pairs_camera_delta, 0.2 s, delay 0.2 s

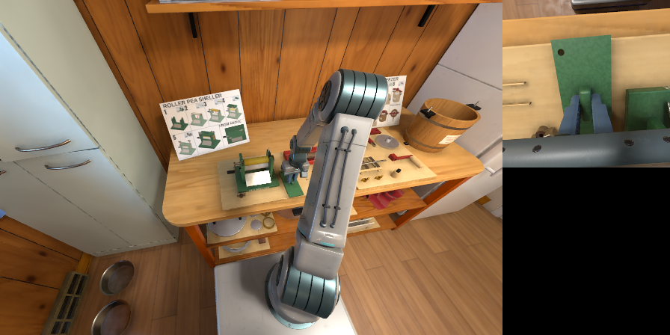R 191 59 862, 0 66 75, -98 16 -14, 14. Base. Camera 721, 0 -67 -74

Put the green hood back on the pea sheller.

position x=+0 y=-21 z=-24 grip=-14 | base forward=+0 left=+0 turn_left=+0.0
